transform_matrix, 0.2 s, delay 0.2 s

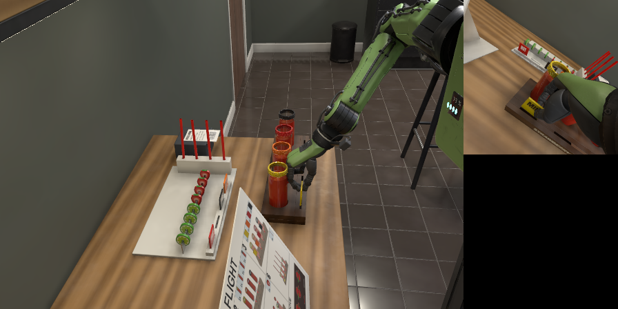R 280 -362 918, -2 10 -99, 99 -17 -4, 0, tips 16 40 124, 21 55 122, 4 53 124, -10 40 66. Base. Camera 533 546 1644, -6 -84 -55, -99 11 -6
matrix: 0.171 0.985 -0.018 0.280 0.980 -0.168 0.102 -0.362 0.098 -0.035 -0.995 0.918; gripper: 0.000; thumb: 0.016 0.040 0.124; index: 0.021 0.055 0.122; middle: 0.004 0.053 0.124; ring: -0.010 0.040 0.066
base: 0.000 0.000 0.000

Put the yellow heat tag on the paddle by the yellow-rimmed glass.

matrix: 0.148 0.989 0.003 0.282 0.981 -0.147 0.127 -0.361 0.126 -0.016 -0.992 0.913; thumb: 0.016 0.049 0.121; index: 0.020 0.050 0.120; middle: 0.004 0.050 0.122; ring: -0.010 0.041 0.065
